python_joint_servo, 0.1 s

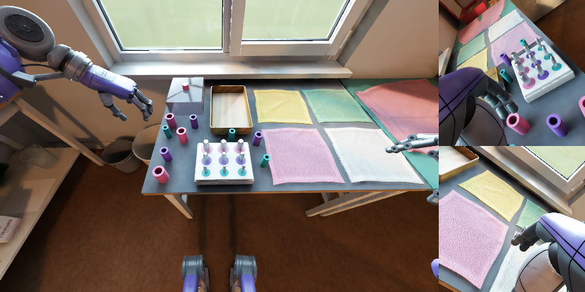R joints 52 141 -60 136 -36 3 149, 318 -423 201, 1 1 -100, 100 0 1, 96, tips 15 -12 123, 23 106 124, 6 106 125, -10 40 66. L joints 111 65 -76 93 117 -75 -60, 500 249 192, 0 0 -100, -10 100 0, 49, tips 15 -15 124, 23 -79 125, 6 -79 125, -10 -40 66. Torso joints 345. Base. Head 0 55. Camera 182 0 494, 57 0 -82, 0 -100 0
right.servo_j([0.911, 2.461, -1.050, 2.372, -0.626, 0.053, 2.600])
right.gripper.move(0.096)
right.move_thumb(0.015, -0.012, 0.123)
right.move_index(0.023, 0.106, 0.124)
right.move_middle(0.006, 0.106, 0.125)
right.move_ring(-0.010, 0.040, 0.066)
left.servo_j([1.939, 1.133, -1.318, 1.632, 2.046, -1.301, -1.040])
left.gripper.move(0.049)
left.move_thumb(0.015, -0.015, 0.124)
left.move_index(0.023, -0.079, 0.125)
left.move_middle(0.006, -0.079, 0.125)
left.move_ring(-0.010, -0.040, 0.066)
torso.move(0.345)
base.move(0.000, 0.000, 0.000)
head.move(-0.002, 0.961)

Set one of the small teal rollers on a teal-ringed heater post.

right.servo_j([0.965, 2.400, -1.073, 2.353, -0.622, 0.061, 2.589])
left.gripper.move(0.050)
left.move_thumb(0.015, -0.014, 0.124)
left.move_middle(0.006, -0.080, 0.125)
head.move(-0.005, 0.960)
